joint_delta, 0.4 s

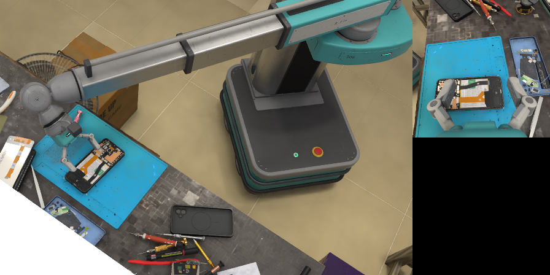R joints 76 267 257 48 -110 73, 410 -876 103, 60 50 -63, 64 -77 0, 70. Torso joints 486. Camera 982 -867 1227, -45 23 -86, 21 97 15

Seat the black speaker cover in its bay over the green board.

done
